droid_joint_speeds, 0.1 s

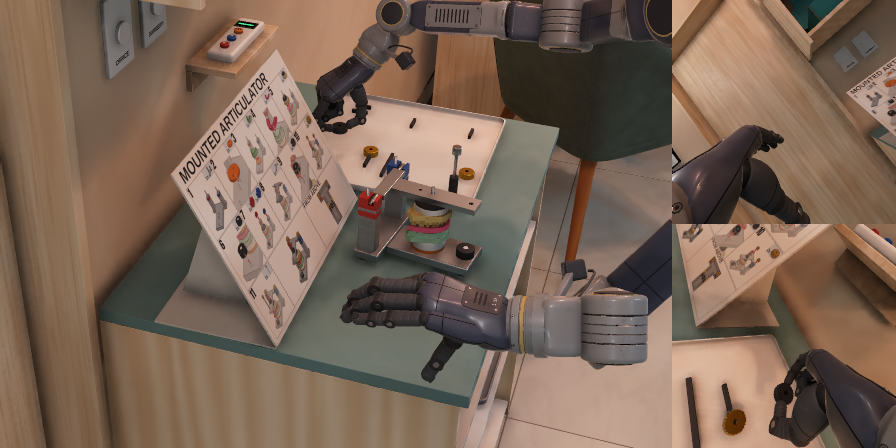R joints 60 64 -72 41 89 -57 -54, 582 -492 42, 0 0 -100, 93 36 0, 14, tips 18 26 107, 17 66 108, 6 44 65, -10 41 58, -21 40 53. L joints 10 39 49 101 45 -94 -56, 532 385 279, 65 -17 -74, -72 19 -67, 96, tips 15 12 123, 21 -106 124, 4 -106 125, -13 -107 122, -28 -104 102. Torso joints 559. Base. Camera 618 1324 1054, -2 -83 -56, -100 0 3

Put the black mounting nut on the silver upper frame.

[0.16, 0.13, 0.09, 0.61, 0.11, -0.66, -0.14, 1.00, 0.000, 0.000, 0.000, 0.000, 0.000, 0.000, 0.000, 0.000, 0.000, 0.000, 0.000, 0.000, 0.000, 0.000, 0.000, 0.00, 0.00, 0.00, 0.00, 0.00, 0.00, 0.00, 0.00, 0.000, 0.000, 0.000, 0.000, 0.000, 0.000, 0.000, 0.000, 0.000, 0.000, 0.000, 0.000, 0.000, 0.000, 0.000, 0.000, 0.000, 0.000, 0.00]
